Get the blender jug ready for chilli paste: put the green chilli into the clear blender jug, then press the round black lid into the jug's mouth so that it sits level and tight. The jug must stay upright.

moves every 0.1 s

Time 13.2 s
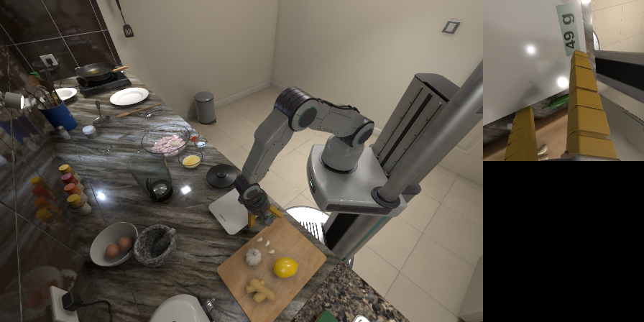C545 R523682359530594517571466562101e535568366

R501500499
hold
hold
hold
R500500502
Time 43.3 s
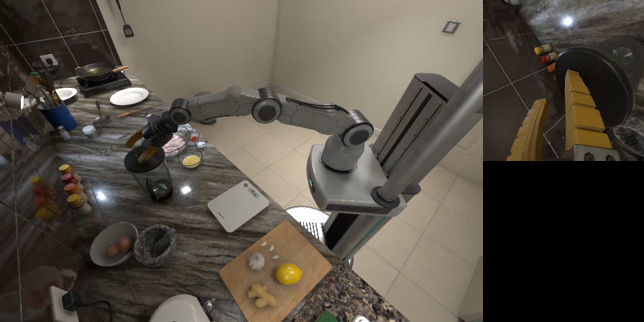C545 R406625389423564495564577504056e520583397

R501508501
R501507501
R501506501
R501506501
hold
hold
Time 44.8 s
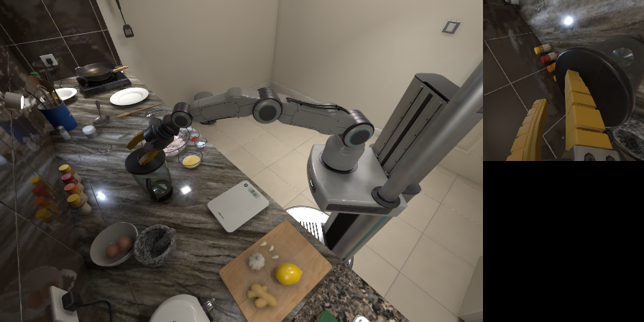C545 R406627389422563495562578504056e520583397

R501500501500500498514
R501499501
hold
hold
hold
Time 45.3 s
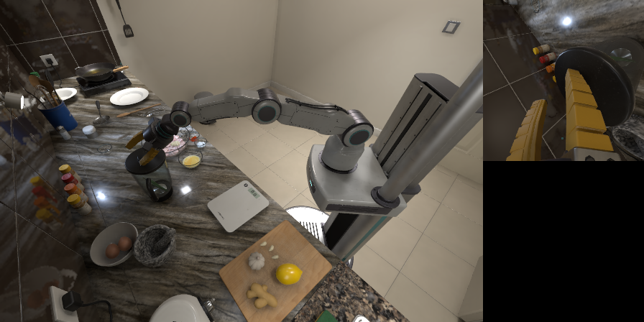C545 R406627389423564495564577504064e519584397

hold
R501497501
R503489501500500501500
R507479501500500502508
R517472502
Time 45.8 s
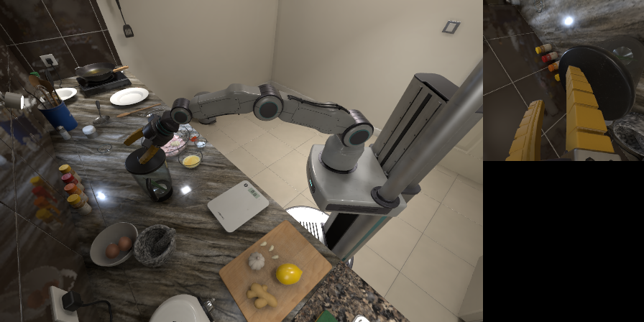C545 R407622389422563495563578504069e521579397

R525469503500500501514
R531469503500500501500
R533473503500500501515
R527479502
R519486502
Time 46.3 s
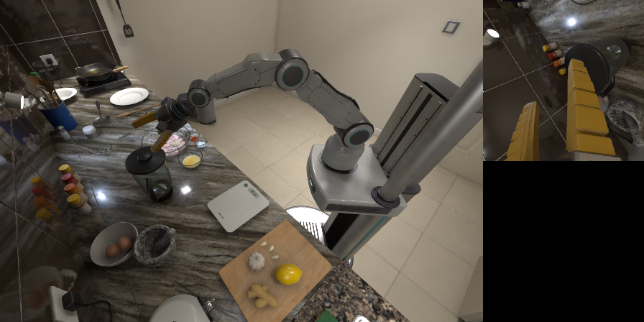C545 R423607390421561494560580504085e535555398

R510493502
hold
hold
hold
hold
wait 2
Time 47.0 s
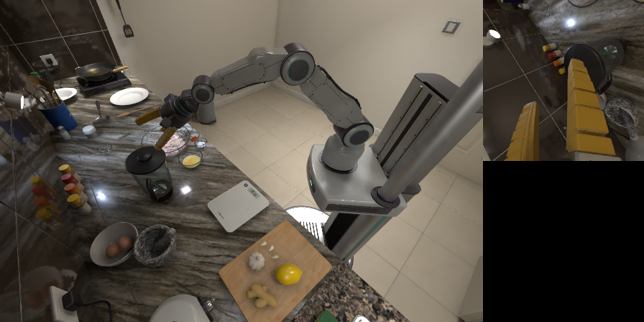C545 R425606390421561495561579504085e537552398

R500501501
hold
hold
hold
hold
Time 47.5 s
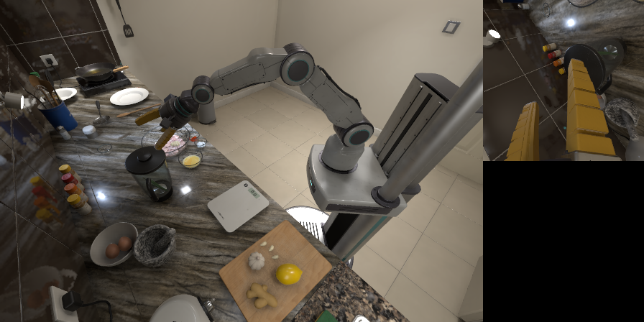C545 R425606390421561495561579504085e537552398

hold
hold
hold
hold
hold
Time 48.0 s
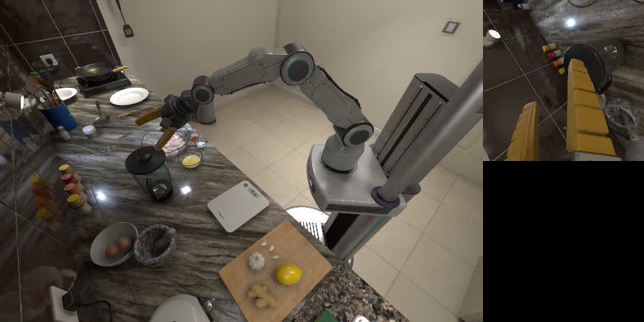C545 R425606390421561495561579504085e537552398

done
